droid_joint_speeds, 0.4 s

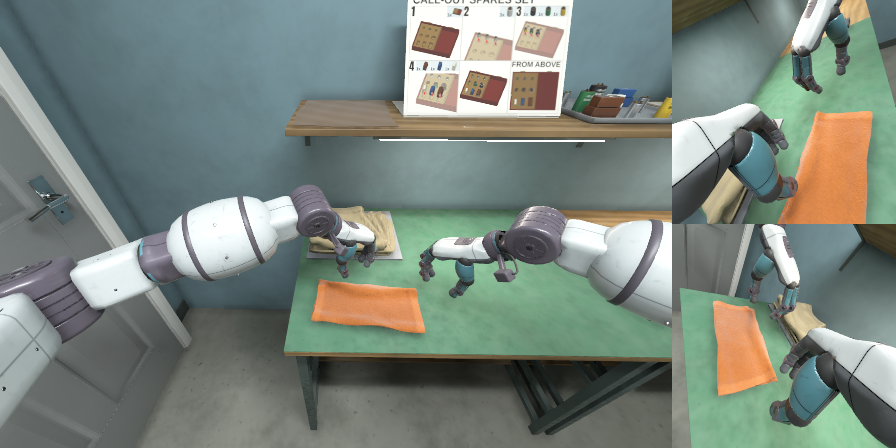R joints 95 71 -79 117 73 -46 7, 652 -270 891, 1 0 -100, 76 65 1, 52, tips 22 22 153, 30 94 155, 6 94 155. L joints 93 34 -75 106 60 -61 19, 708 -54 892, 1 -1 -100, -62 79 -1, 51, tips 21 -22 153, 30 -94 155, 6 -94 154. Torso joints 435. Base. Head 0 37. Camera 224 0 1403, 80 0 -60, 0 -100 0

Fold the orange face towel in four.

[-0.01, 0.02, 0.00, -0.01, 0.16, 0.03, -0.26, 0.56, 0.000, 0.000, 0.000, 0.000, 0.000, 0.000, 0.000, 0.000, 0.000, 0.01, -0.05, -0.01, -0.06, 0.12, 0.04, -0.20, 0.57, 0.000, 0.000, 0.000, 0.000, 0.000, 0.000, 0.000, 0.000, 0.000, 0.000, 0.000, 0.000, 0.000, 0.00, 0.00]
